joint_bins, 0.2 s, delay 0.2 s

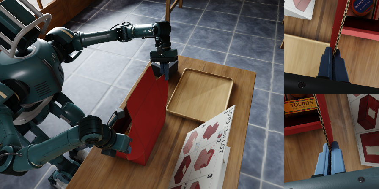R joints 92 35 -60 67 -90 95 -60, 605 -203 216, 25 37 -89, 96 -1 27, 3. L joints 93 34 -63 66 -88 93 -60, 606 191 216, 24 -39 -89, -97 0 -26, 2. Torso joints 267. Base. Camera 848 -573 925, -30 63 -71, 92 39 -4

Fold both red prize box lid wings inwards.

124 136 130 146 127 123 151 1 124 137 129 148 125 122 155 1 128 128 128 128
